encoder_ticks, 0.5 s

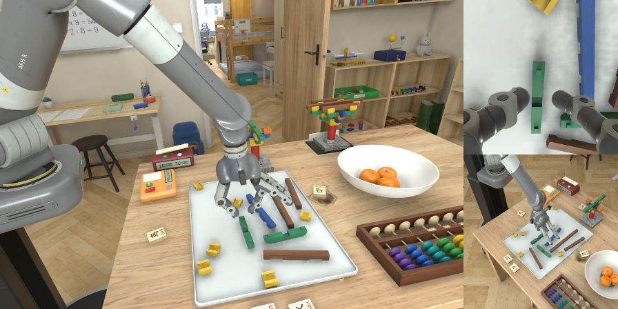R joints 46 37 28 111 -38 41 4, 542 -200 76, 5 -1 -100, 96 -26 5, 24, tips 0 -25 176, 30 124 157, 0 23 178, -30 125 157. Torso joints 714. Base. Camera 276 -743 552, 37 81 -45, 89 -44 -7
2566,2467,2363,3311,1615,2517,2092,24,0,-25,176,30,124,157,0,23,178,-30,125,157,714,0,0,2048

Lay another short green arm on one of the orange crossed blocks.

2562,2474,2354,3313,1611,2503,2100,24,0,-25,176,30,124,157,0,23,178,-30,124,157,714,0,0,2048
